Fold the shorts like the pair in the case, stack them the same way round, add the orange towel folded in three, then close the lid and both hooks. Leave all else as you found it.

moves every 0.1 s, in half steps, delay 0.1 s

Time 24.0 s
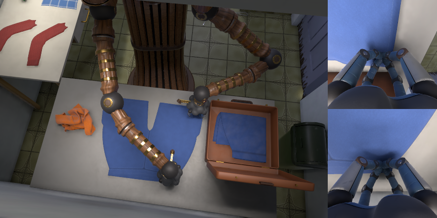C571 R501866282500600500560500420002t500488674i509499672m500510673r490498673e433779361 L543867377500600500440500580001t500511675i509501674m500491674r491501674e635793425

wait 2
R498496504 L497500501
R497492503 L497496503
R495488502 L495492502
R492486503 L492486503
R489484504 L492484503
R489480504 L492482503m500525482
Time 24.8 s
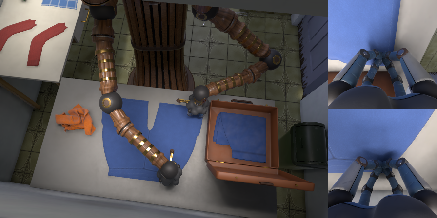C571 R500863282500600500560499420002t500488674i509499672m500510673r490499673e431778360 L542864377500600500440500580001t500511675i509501674m500491674r491501675e634792424

R490480502 L492482503t500505504i506499504m500495504r495499504
Rt500492505i511501506m500510505r489501506 Lt500503504i503499504m500497504r497499504
R497496503t500495505i507501506 Lt500501503r499499503
Rt500497504i506501506 L497498501t500497501i498500501m500502501r503500501
Rt500502501i500500502 Lt500495500i496500500m500504500r505500500
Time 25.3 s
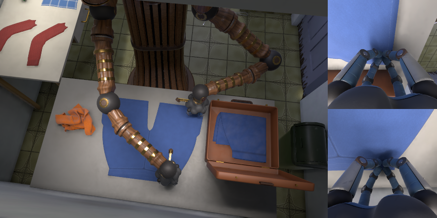C571 R499861282500600500560500420014t500483678i515500677m500517677r482500678e429777360 L541862377500600500440500580008t500514679i513500678m500487679r488500679e634792423

Rt500505500i497500501m500502501 Lt500494500i496500500m500505500r506500500
Rt500505500i495500500 Lt500494499i495500500m500506499r506500499
Rt500505500i495500500 Lt500494499i494500500m500507499
Rt500505500i494500500 Lt500493496i492500496m500509495r510500495
Rt500505499i494500499 Lt500492496i492500495m500510495
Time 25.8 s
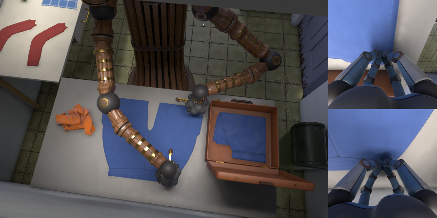C571 R499861282500600500560500420011t500489679i512501680m500520679r480500679e429777360 L541862377500600500440500580003t500511681i511500681m500488681r489500681e634792422

Rt500504498i493499496m500495498r505500498 Li492500495
Rt500504498i493498496m500494498r506500498
Rt500498500i501498500m500502501r498500502 Lr509500495
Rt500487505i517498506m500520507r482500507 Lm500509495
Rt500448510i567498509m500551510r426500508
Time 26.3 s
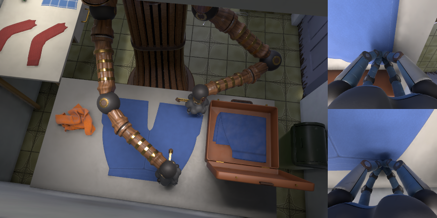C571 R499861282500600500560500420017t500486681i515501681m500523680r477500681e429777360 L541862377500600500440500580003t500511681i511500680m500489681r490499681e634792422

Rt500423504i612499490m500569504r398500492
Rt500422494i604500477m500565496r405501476 Lt500494496r508499495
Rt500454491i567500472m500541493r445501476 Lm501508495
Ri529500481m500525493r477500487 Li493500496
Rt500492497i512500490m500512496r487500490
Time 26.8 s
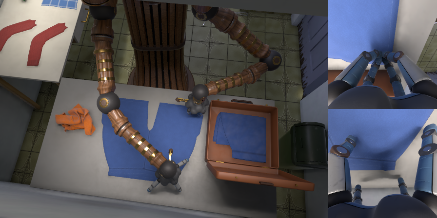C571 R499861282500600500560500420190t500394681i639500664m500604681r363500665e429777360 L541862377500600500440500580003t500511680i511500680m501488680r490499680e634792422

Rt500496498i505500496r491500493 Lm501508496
Rt500497499i503500497
Rt500505500i506500494m500499500 Lt500495497i494500496r507499496
R500498504500502500500t500513500m500493500 Lt500507500i505501499m501496499r495499499
R502498505500506500500t500512500m500489500 L500498500t500531503i522501500m501471501r466499504
